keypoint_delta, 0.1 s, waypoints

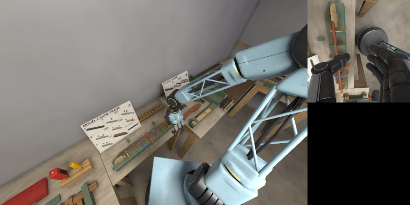R 141 690 384, 6 100 -7, 62 -9 -78, 48, tips 0 -37 176, 30 34 178, 0 34 178, -30 34 178. Base. Camera 951, 0 74 67, 100 0 0

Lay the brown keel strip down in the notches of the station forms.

done
